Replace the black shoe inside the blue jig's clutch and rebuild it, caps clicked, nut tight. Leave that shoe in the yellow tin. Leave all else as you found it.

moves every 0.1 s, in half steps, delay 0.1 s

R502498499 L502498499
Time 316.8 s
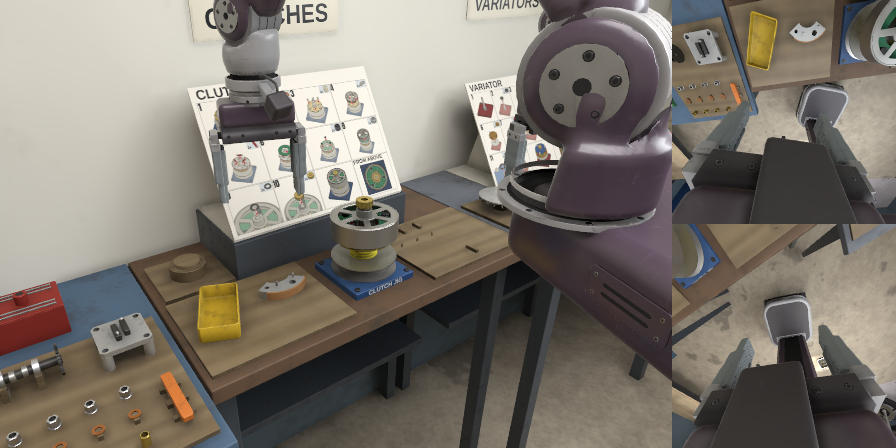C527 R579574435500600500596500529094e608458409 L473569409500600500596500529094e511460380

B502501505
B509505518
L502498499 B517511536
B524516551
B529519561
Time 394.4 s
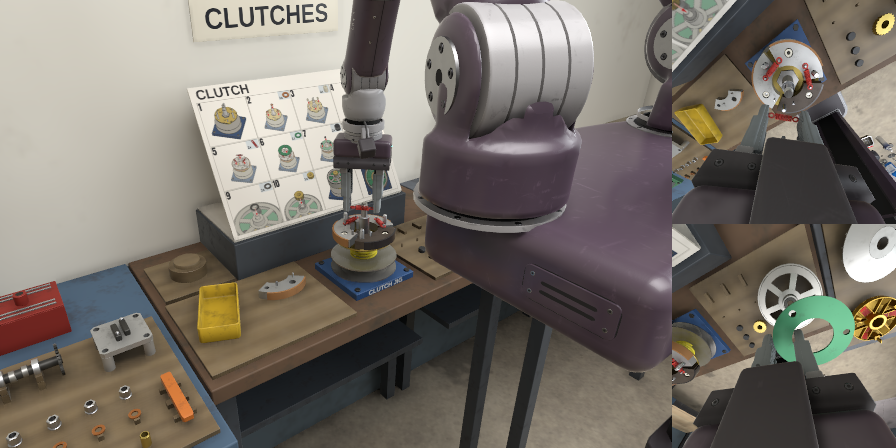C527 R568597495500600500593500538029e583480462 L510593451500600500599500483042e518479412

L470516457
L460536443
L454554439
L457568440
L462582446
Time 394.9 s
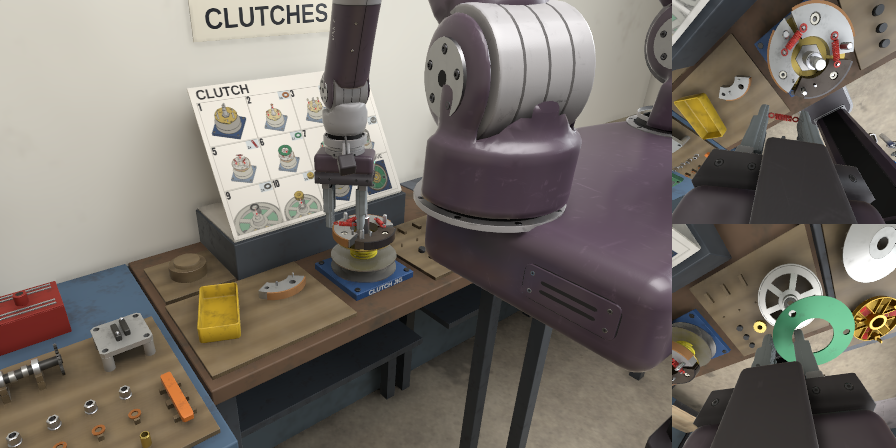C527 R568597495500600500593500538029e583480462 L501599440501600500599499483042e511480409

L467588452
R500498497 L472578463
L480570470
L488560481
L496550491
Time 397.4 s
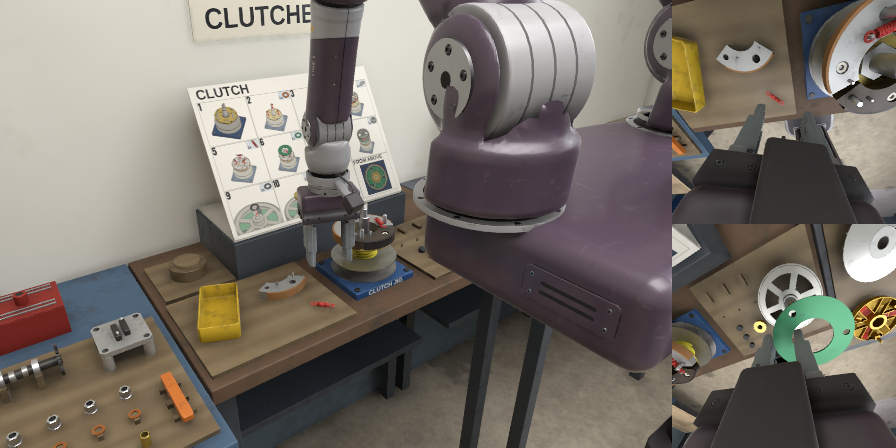C527 R568597495500600500593500538029e583480462 L497605434500600500591500542052e507484409

L535430544500410500500
L542444553500410500500
L548458561502408499500
L552476566502410499500
L554490569502412499500
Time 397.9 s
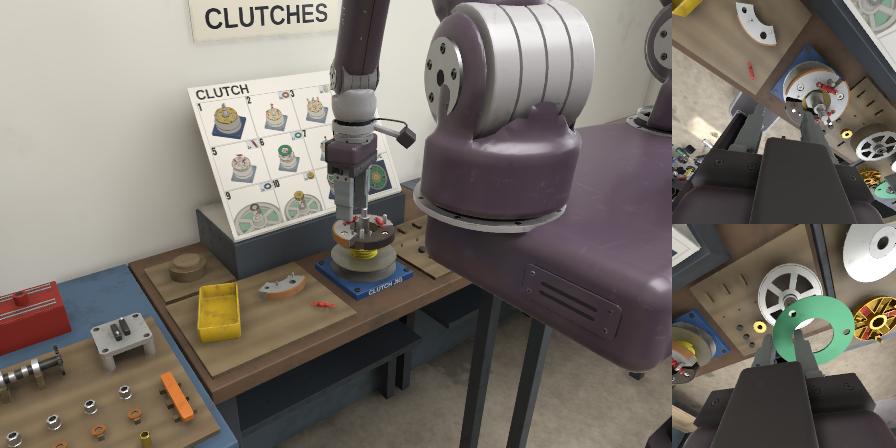C527 R568597495500600500593500538029e583480462 L507592447499600501537500593052e516477409

L548504561502420499500
L543516550502426499500
L530530537502442499500
L521542524502458499500
L510548510502476499500
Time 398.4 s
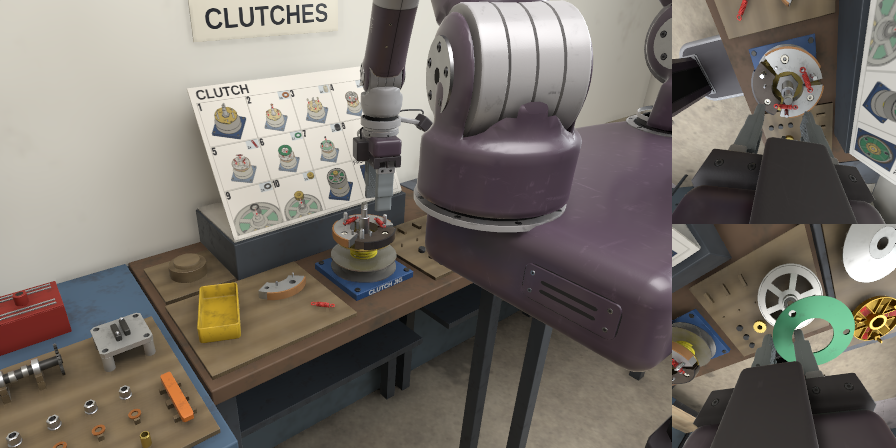C527 R568597495500600500593500538029e583480462 L518596461500600500473500596052e523484416

L504548502502490499500
L499538498
L499526498
L500512497501500502500
L500502497501500502460
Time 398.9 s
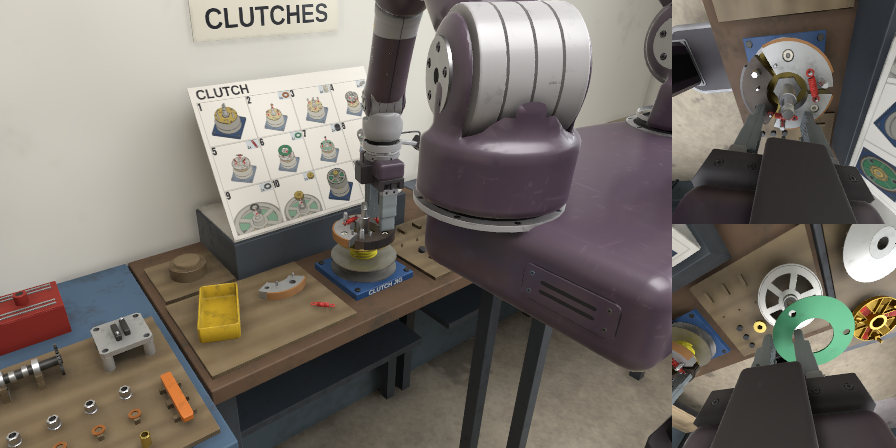C527 R568597495500600500593500538029e583480462 L519607462500600500466500594052e524494420

L500498497500500500460
L500498497500500500460
L499498498500500500490
L498498497500500500490
L499498496502500499490
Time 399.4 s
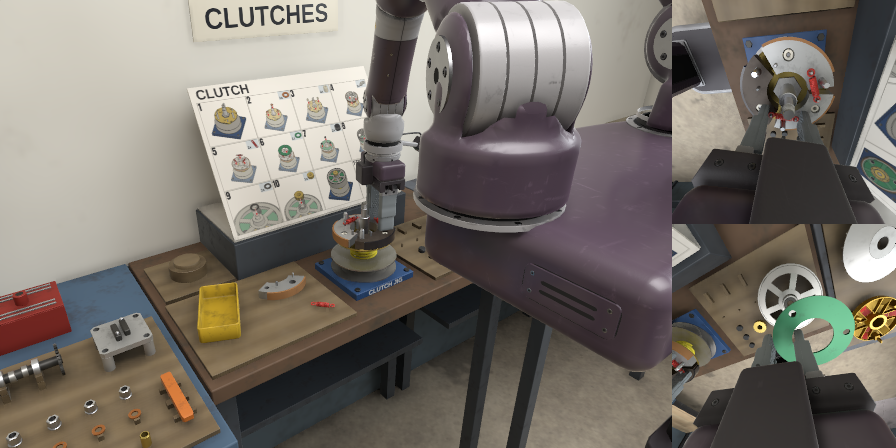C527 R568597495500600500593500538029e583480462 L519607462500600500466500594042e524494420

hold
hold
hold
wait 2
L499486498
L499472498
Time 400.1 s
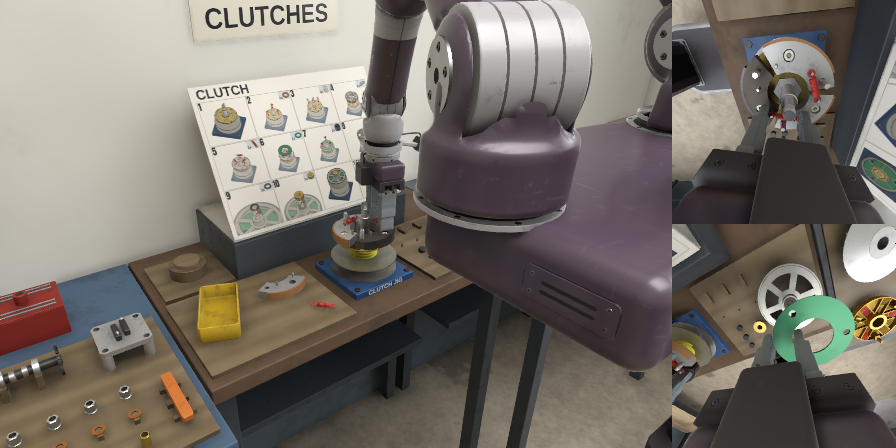C527 R568597495500600500593500538029e583480462 L519607462500600500466500594042e524494420

L500454497
L500444497
L496438495
L490440487498500501500
L480450473
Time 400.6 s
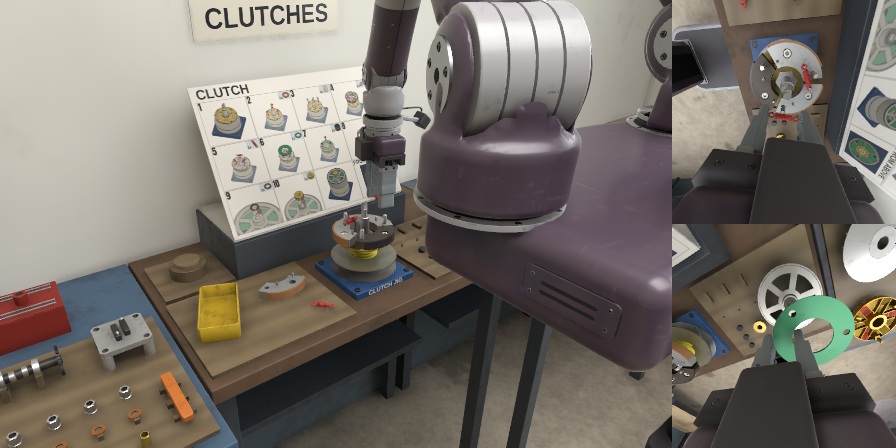C527 R568597495500600500593500538029e583480462 L518592462500600501466499594042e524482415

L466466461
L452482446
L445492436
L447500440
L453508448
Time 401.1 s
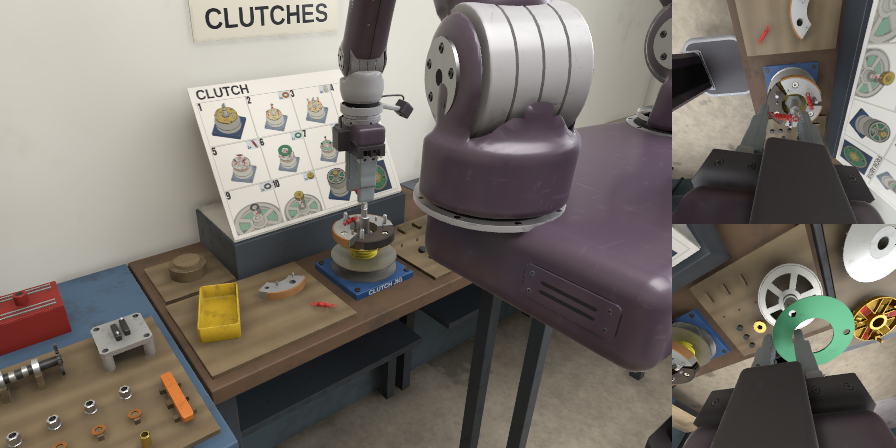C527 R568597495500600500593500538029e583480462 L508587450500600501466499594042e518475409

L452524446
L449540438
L445552436500500500500
L445558436
L445564436
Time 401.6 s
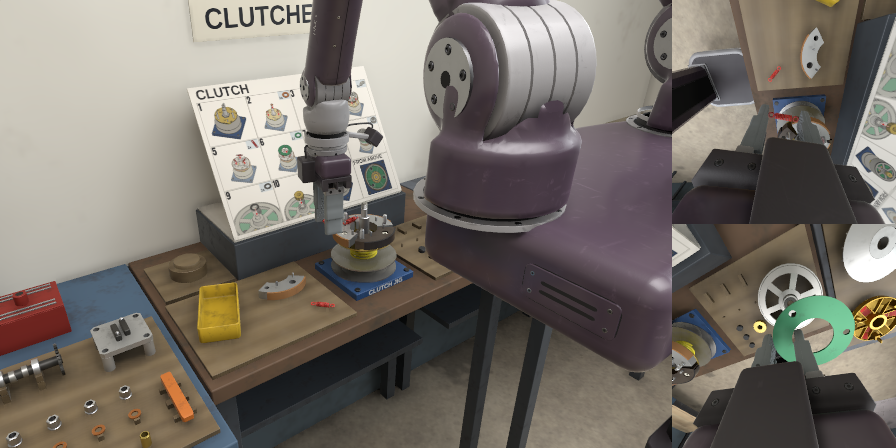C527 R568597495500600500593500538029e583480462 L492599434500600500466500594042e505479405

L446568438
L450568443
Re500502500 L455566446e445554496
L467560460
L478554474
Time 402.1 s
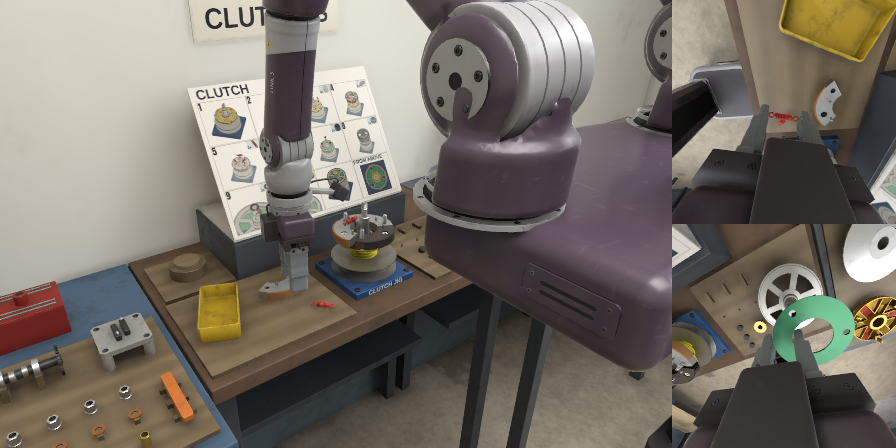C527 R568597495500600500593500538029e583480462 L480615421500600500466500594042e493490404

L489552486
L498550494
L499542498
L500530500
L502520499
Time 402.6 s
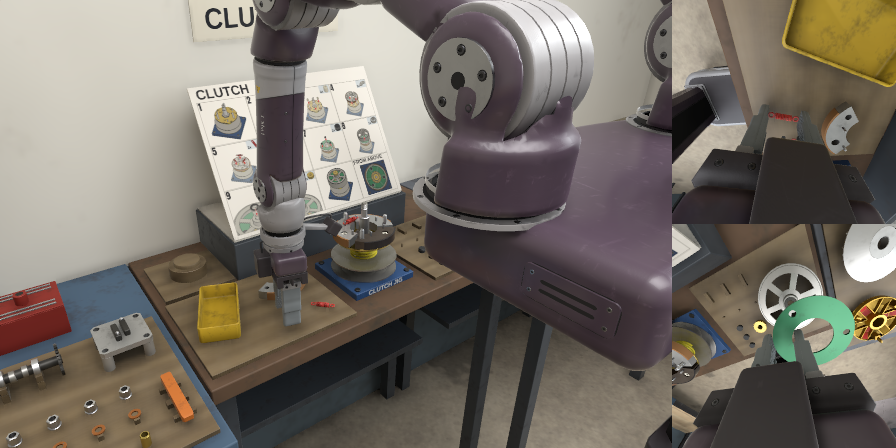C527 R568597495500600500593500538029e583480462 L478628418500600500466500594042e488502405

L502512499
hold
hold
hold
L500498500500500500510
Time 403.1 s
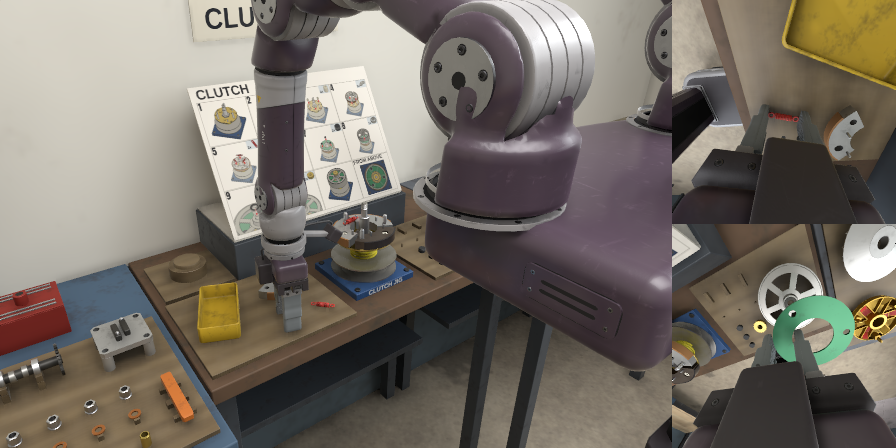C527 R568597495500600500593500538029e583480462 L478630418500600500466500594042e488505405

hold
hold
L500496497
L500486497
L502474499
L504458502
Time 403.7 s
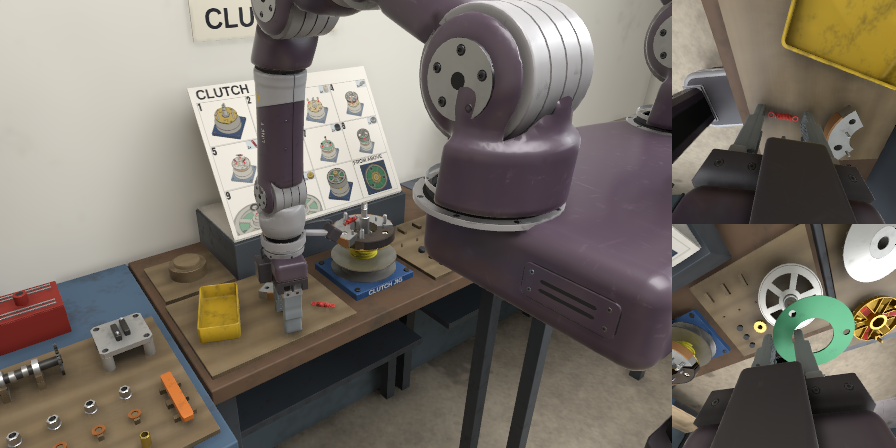C527 R568597495500600500593500538029e583480462 L478629418500600500466500594052e488504405

L512446506500498500494
L525440516500494500500
L536436528500492500500
L549436538500490500500
L559434546500488500500
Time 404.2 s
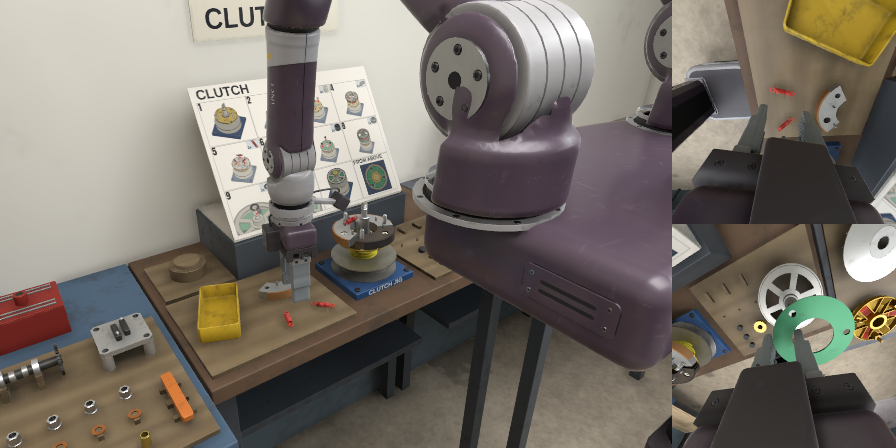C527 R568597495500600500593500538029e583480462 L484614423499600500461499592046e497488406

L562434549499488498500
L563434550499488498500
L566440551500488497500
L567446552502486499500
L568454554500486500500
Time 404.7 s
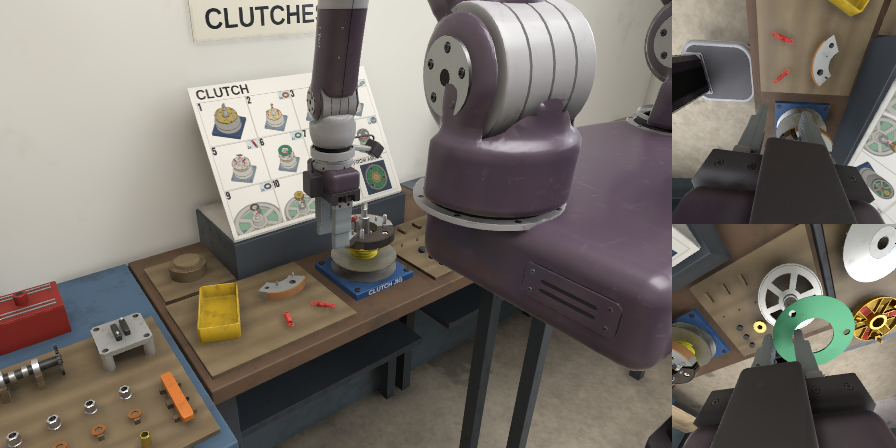C527 R568597495500600500593500538029e583480462 L499599435499600500452500588046e510478407

L569460556500488500500
L563476548500490497500
L552496539500492497500
L535518526502494499500
L521532514
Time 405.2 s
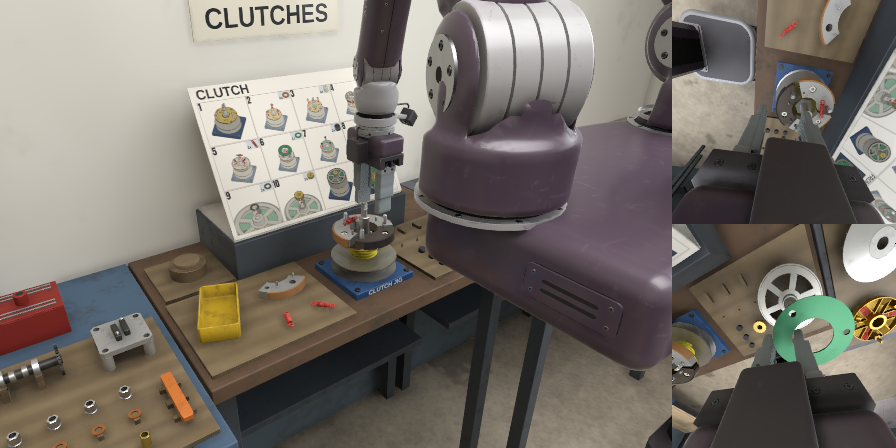C527 R568597495500600500593500538029e583480462 L517591449499600500443500582046e523477411

L508530504
L502522499
L499512496
hold
hold
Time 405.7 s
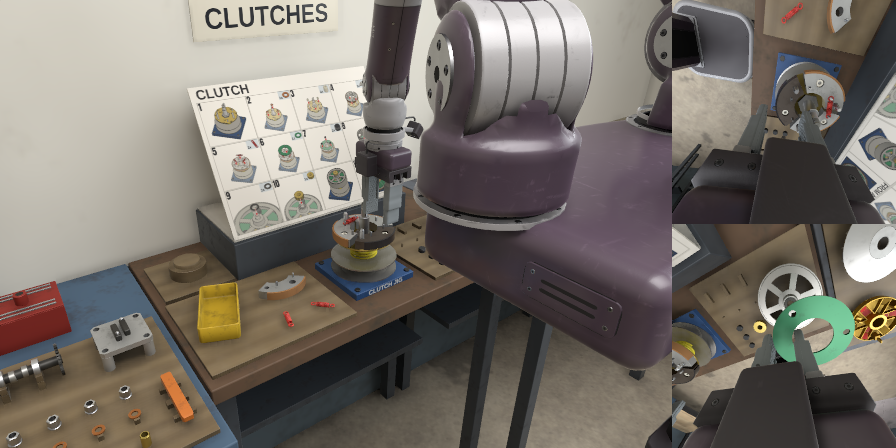C527 R568597495500600500593500538029e583480462 L518598450499600500442500582046e523481414

hold
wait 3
L500504497
L499512496
L499520496
L499524498
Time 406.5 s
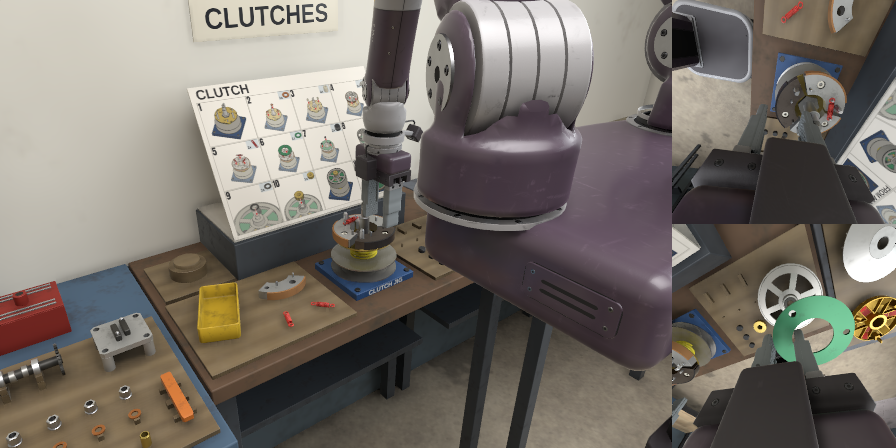C527 R568597495500600500593500538029e583480462 L518600450499600500442499582046e523483415

L497524502
L495522504
L497520502
L497520502
L497524500499500498500
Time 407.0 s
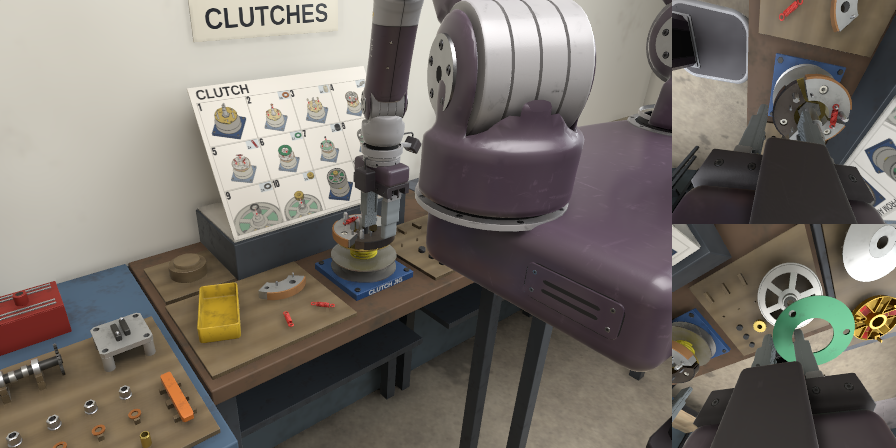C527 R568597494500600500593500538029e583480462 L518605451499600501442498582045e522487416

L497528500498500497460
L497530500496500498460
L497514502499500498469
R500498497 L503502488497500500516
hold
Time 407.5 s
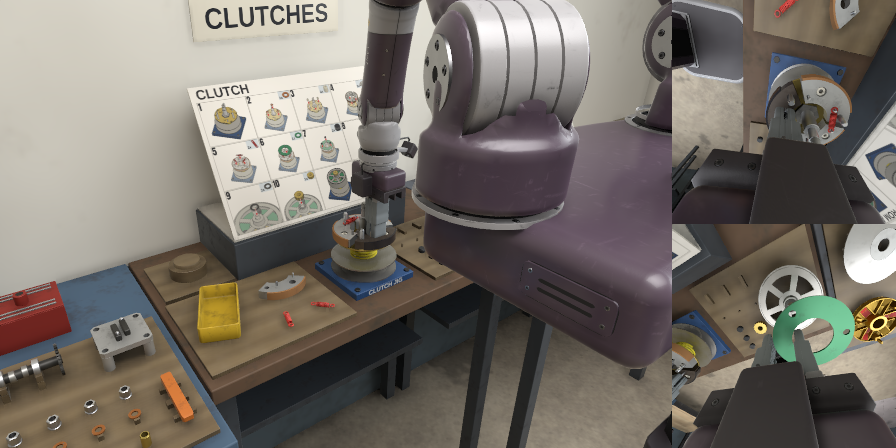C527 R567597495500600500593500538029e583481462 L517607452500600501442499582014e522489417

hold
hold
hold
L504506495500500500480
L505510494
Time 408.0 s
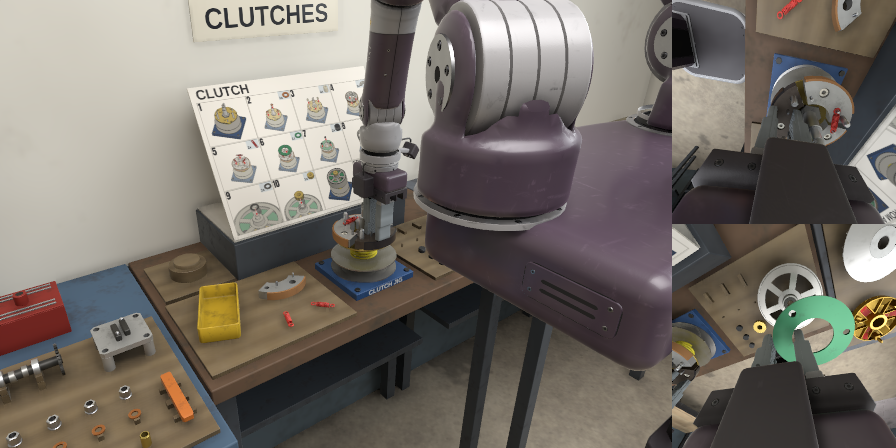C527 R568597495500600500593500538029e583480462 L517607451500600501442499582021e522489417

L504510495500500500500
hold
hold
hold
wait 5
L506510485496500498522
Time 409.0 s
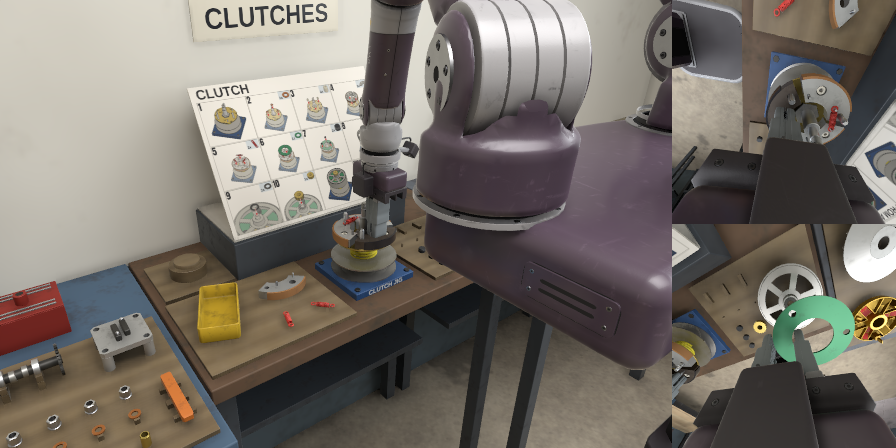C527 R568597495500600500593500538029e583480462 L517607452499600502442498582003e522489417

hold
hold
hold
hold
L508502481
L510490480
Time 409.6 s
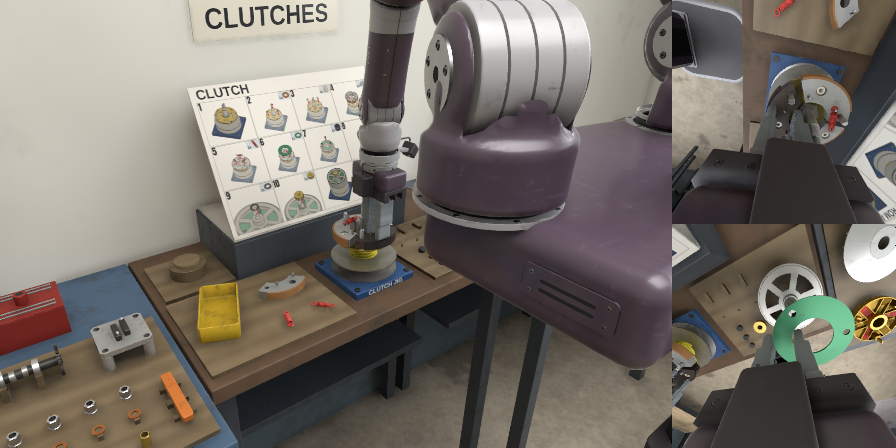C527 R568597495500600500593500538029e583480462 L517607452500600501442499582023e522489417

R500496497 L508472487
L504454495
L500456497
L499468498500500500521
L499482498
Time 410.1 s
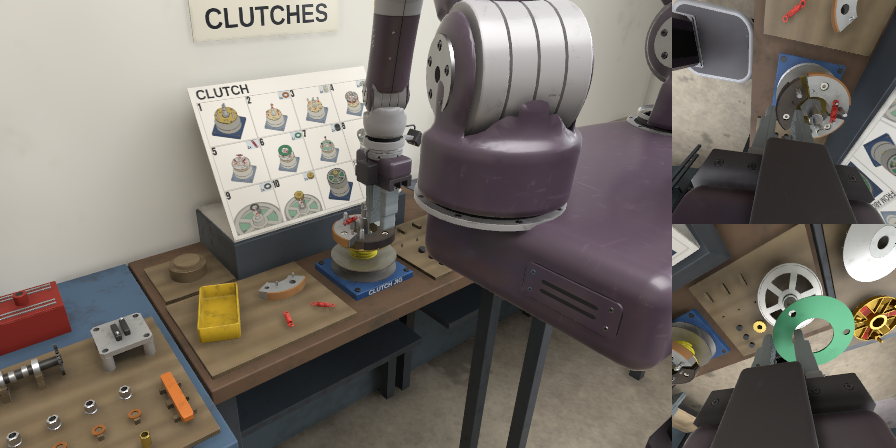C527 R568597495500600500593500538029e583480462 L519600450500600500442500582025e523483414

hold
hold
hold
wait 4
L499504498
L497510500
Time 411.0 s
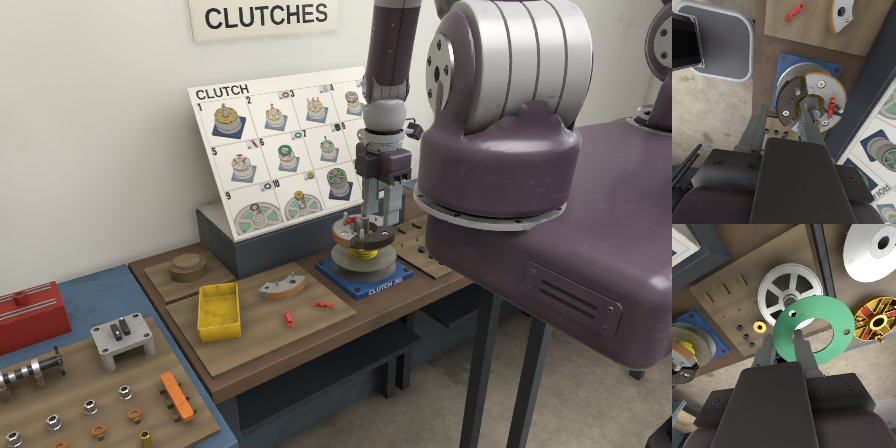C527 R568597495500600500593500538029e583480462 L518598450500600500442500582046e523481414

L496518498
L499522498
L497524502
L495524504
L495520504
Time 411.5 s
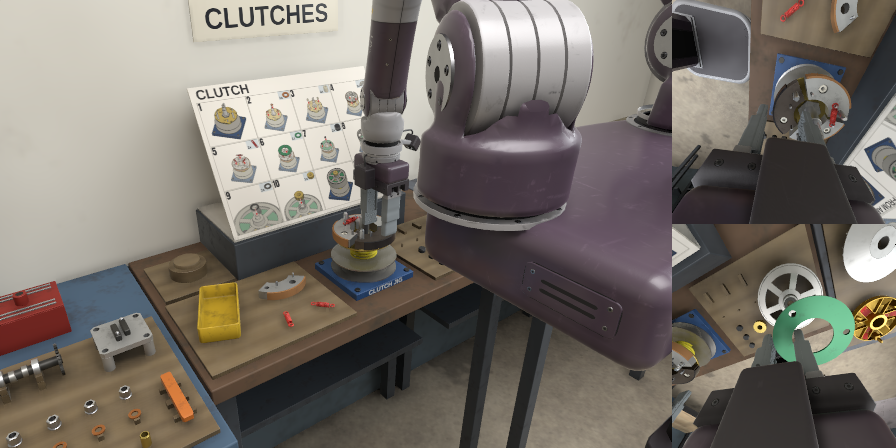C527 R568597495500600500593500538029e583480462 L518604450500600500442500582045e522485416

L497520502
L497524502
L498530501498500497460
L498530501496500498460
L499528498495500496461
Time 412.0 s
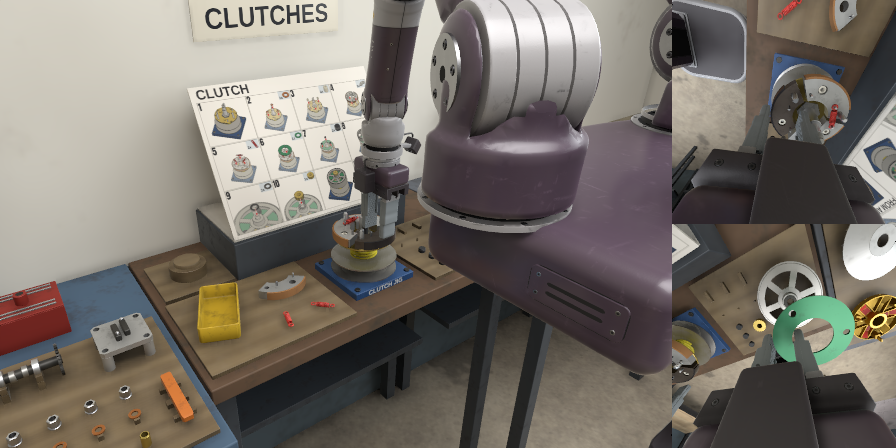C527 R568597494500600501593500538029e582481462 L518607450499600501442499582023e522487417

R500498500 L500502497500500500505
hold
R502496493
hold
R499498498
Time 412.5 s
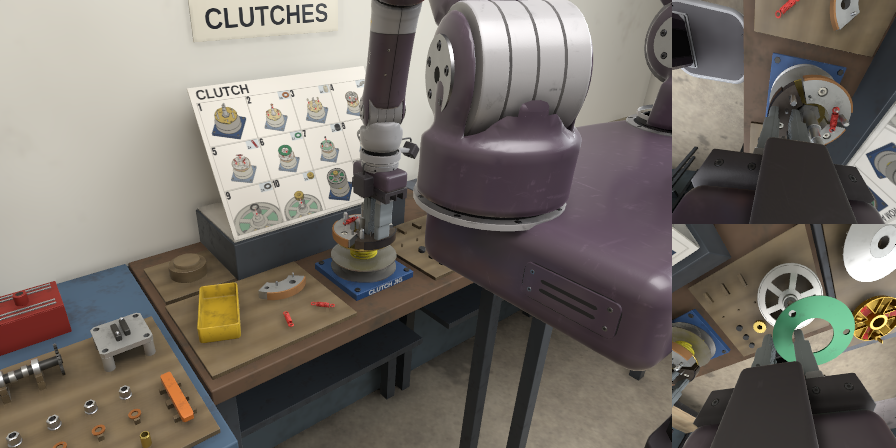C527 R568597495500600500593500538029e583481462 L517607451499600501442498582017e522489417

L501500494497500500483
L502504493
L503510488496498498500
L505510486
hold
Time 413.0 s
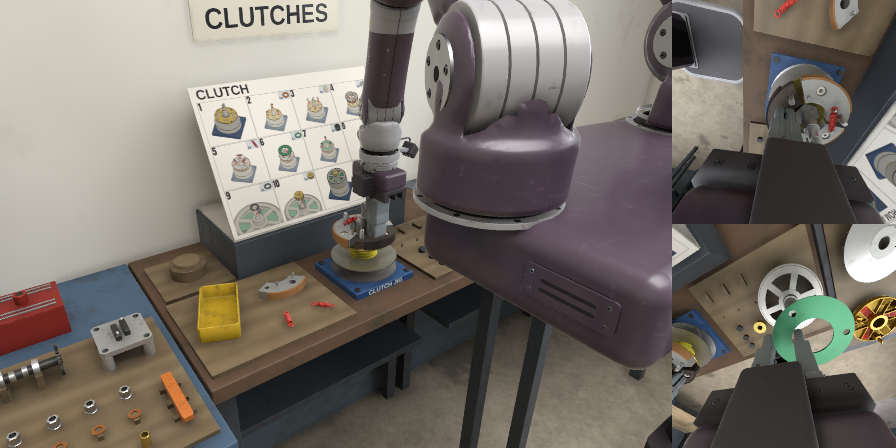C527 R568597495500600500593500538029e583481462 L517607452499600500442499581003e522489417

hold
L505510486498500497522
hold
hold
L506510485497498500500
L508506484
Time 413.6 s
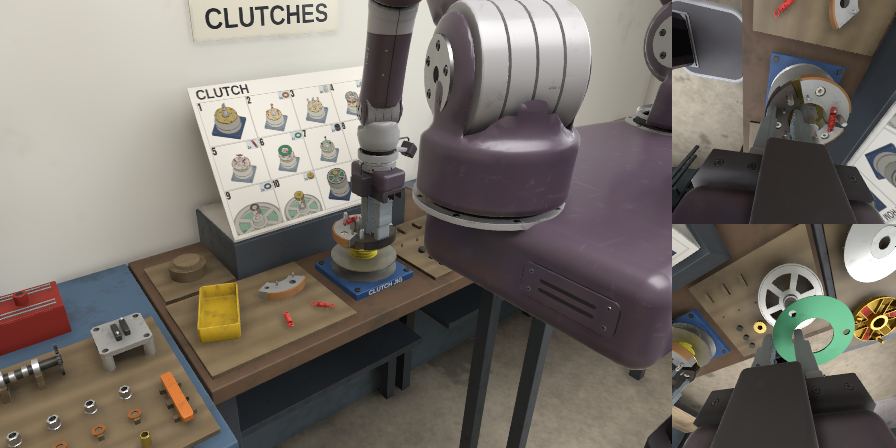C527 R568598495500600500593500538029e583481462 L517607452500600500442500582023e522489417

L510498480
L510484480
L506464488
L504454495
L500460497
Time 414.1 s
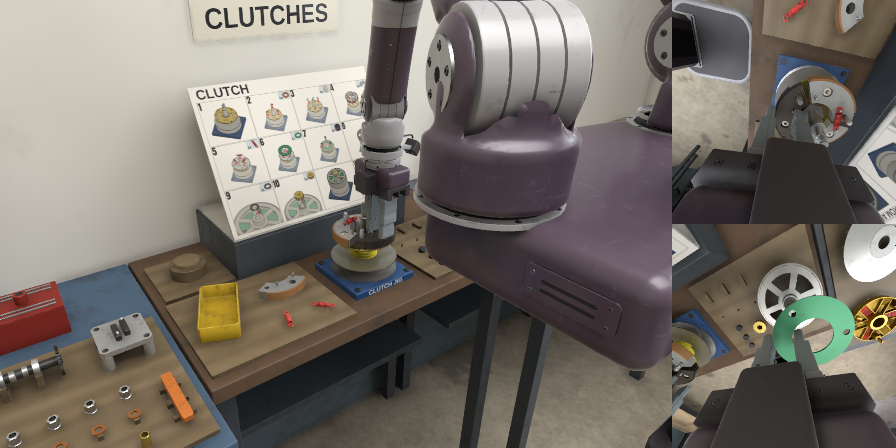C527 R568597495500600500593500538029e583481462 L518604449500600500442500581025e523486416

L500472497500500500521
L499486498
hold
hold
hold
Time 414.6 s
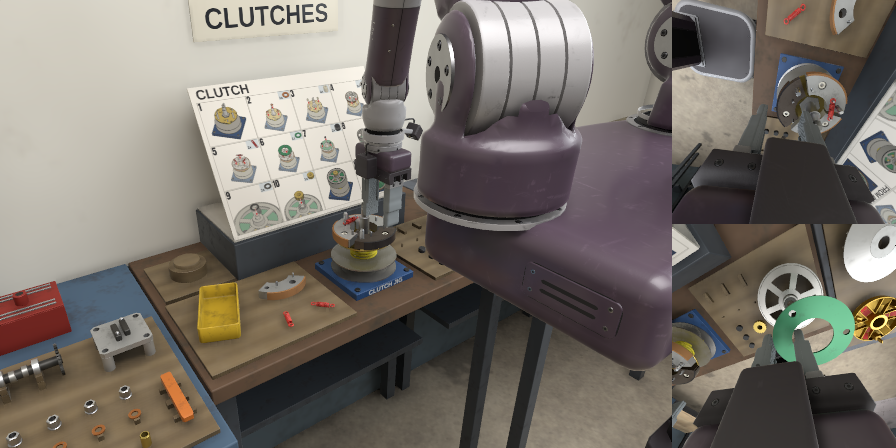C527 R568597495500600500593500538029e583481462 L518598449500600500442500581046e523481414

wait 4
L499502498
L498508501500502500500
L498518501
L499524498
L497524502
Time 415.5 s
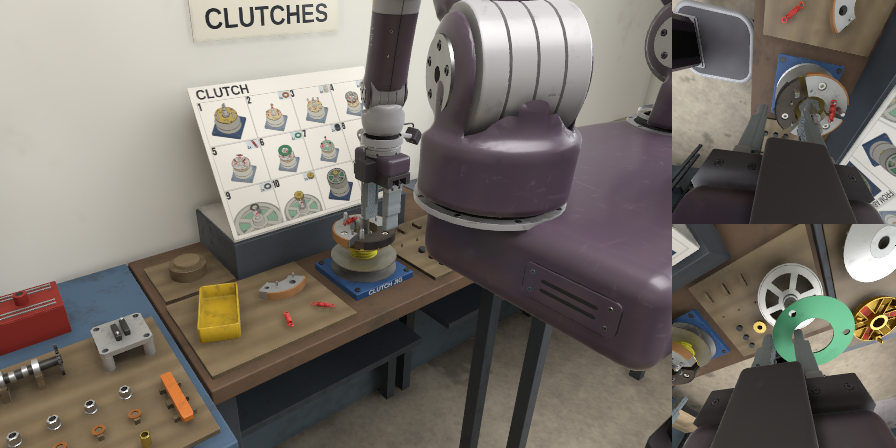C527 R568597495500600500593500538029e583481462 L518601450500600499442501582046e523483415

L494522505
L495520504
L495520504
L495520504
L495516504500500500460
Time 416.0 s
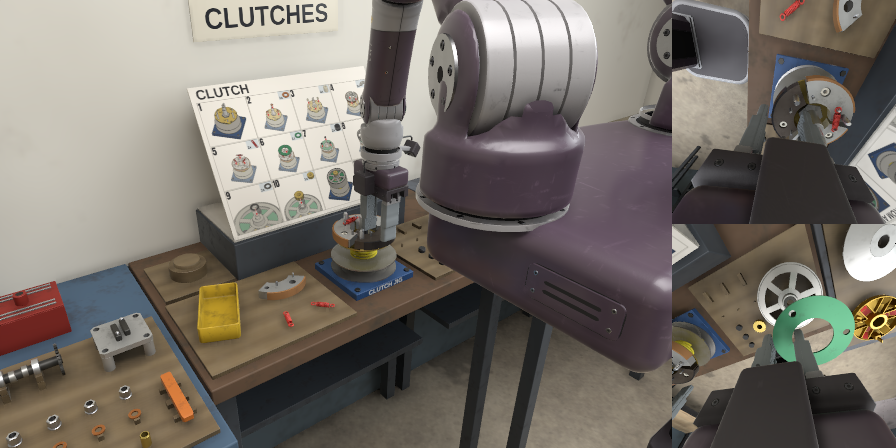C527 R568597495500600500593500538029e583481462 L518607450500600499442500582044e522488417

L497510502499500498460
L497504502499500498461
L499504498
hold
hold
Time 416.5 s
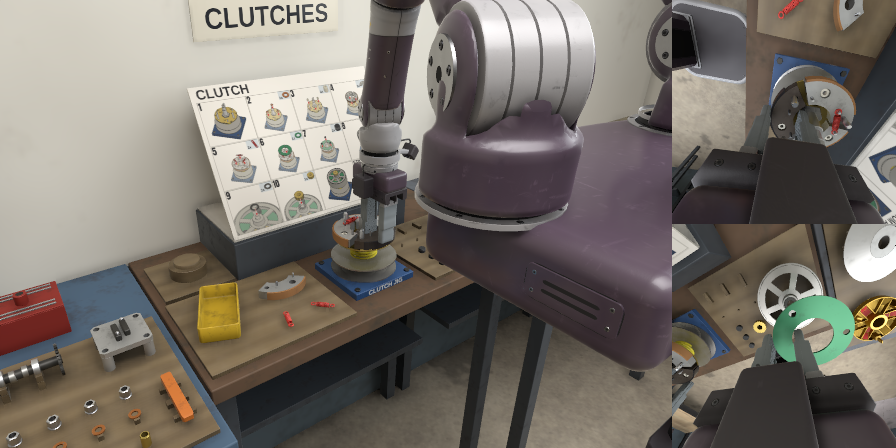C527 R568597495500600500593500538029e582481462 L517608451500600499442501582037e522490418

L499492498
L499476498
L499454498
L499438498
L497432500
L496432498
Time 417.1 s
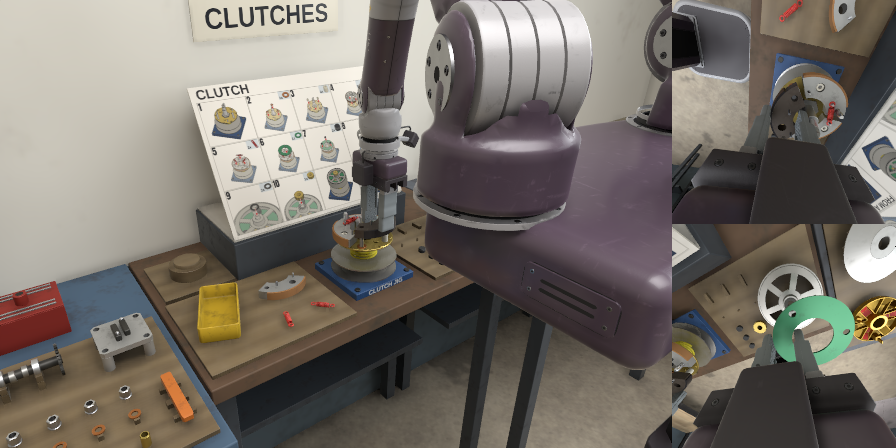C527 R568597495500600500593500538029e583481462 L517598451501600499442501582037e522481414

L491436494500506500500
L482444489500516500500
L463460480500528500500
L444478472500540500500
L425494463498556501500
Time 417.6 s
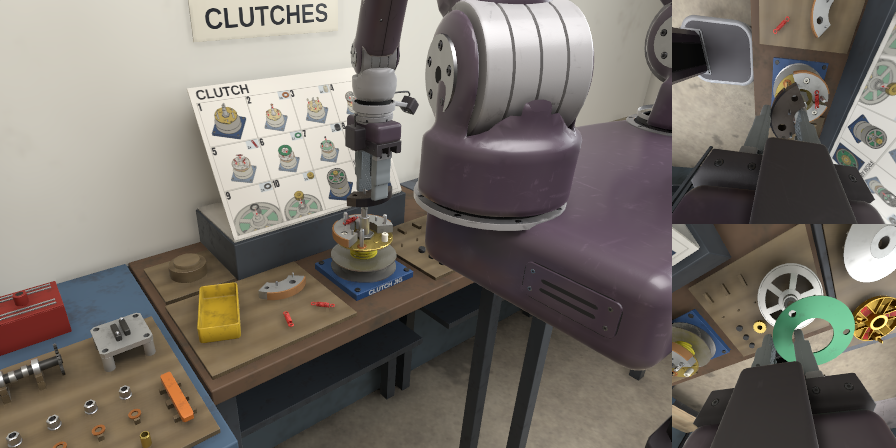C527 R568597495500600500593500538029e583481462 L513585449500600500452500588037e520472408

L412504456498568501500
L408520454500574500500
L408534454500574500500
L409544455498576501500
L413546457500574503500
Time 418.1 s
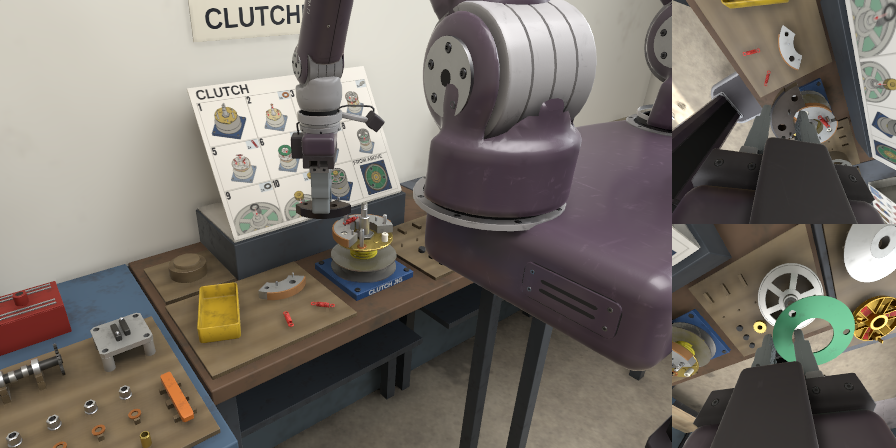C527 R568597495500600500593500538029e583481462 L488590438501600499518500598037e503476404

L413550457501574502500
L415550456501576502500
L415550456500574503500
L414550459500574503500
L418548461501570502500
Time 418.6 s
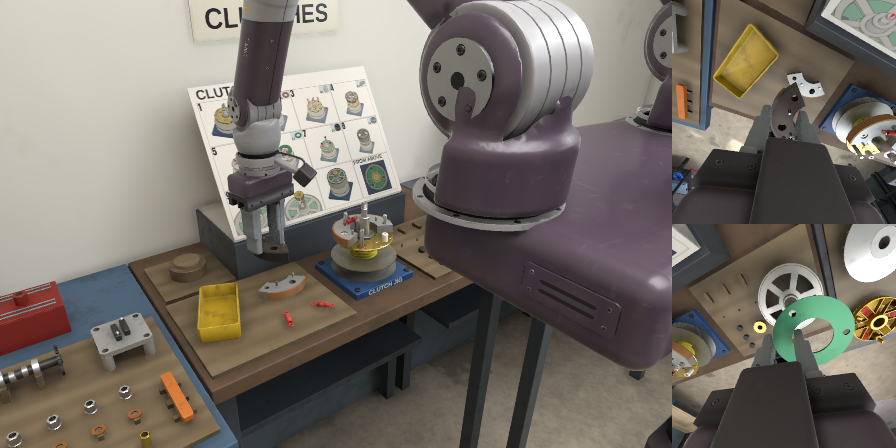C527 R568597495500600500593500538029e583481462 L464604428500600500577500564037e486488400

L428542464501562502500
L443538470500550503500
L460532480500536503500
L479526488498520501500
L491522494500510500500
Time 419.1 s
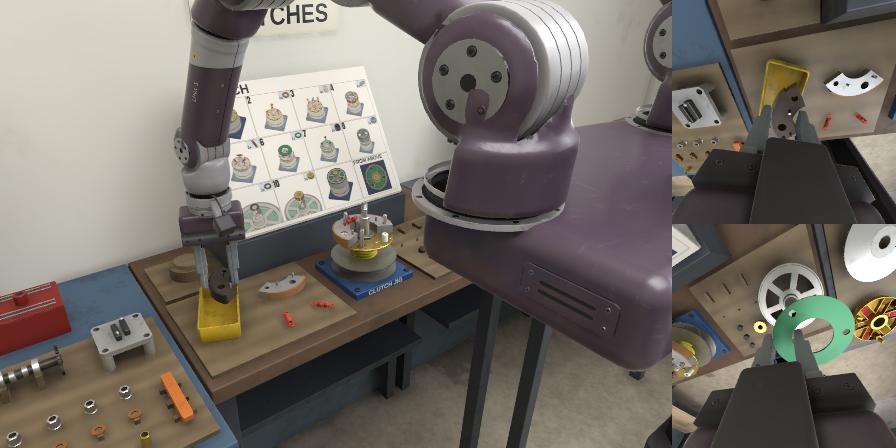C527 R567597495500600500593500538029e583481462 L449614421500600500597500525037e477497396

L499512498
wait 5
L502498499
hold
L503498500
hold
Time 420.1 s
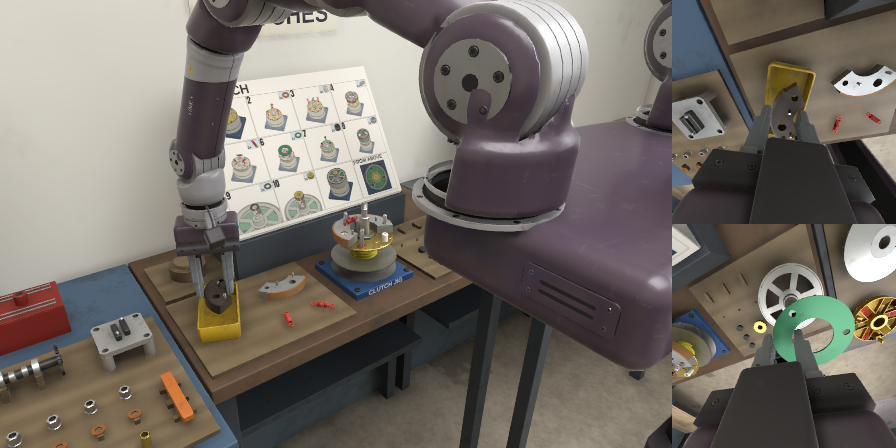C527 R568597495500600500593500538029e583481462 L448617421500600500598500520037e476501396

hold
hold
L503502498
L505506496500498500500
L505512496
L503518498
